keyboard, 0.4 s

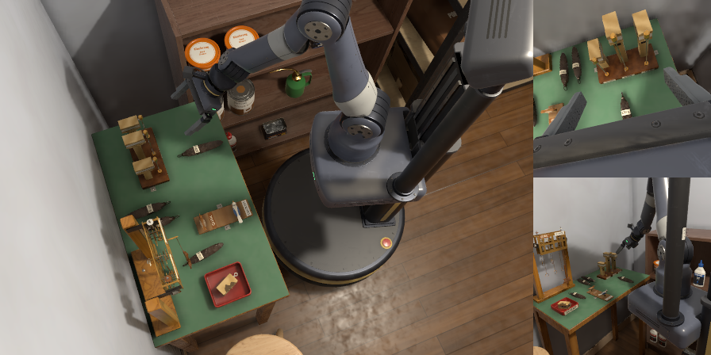R -180 1268 679, -66 71 -25, -37 -1 93, 110. Camera 2236, 4 93 36, 100 -4 0

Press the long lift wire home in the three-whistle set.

esc
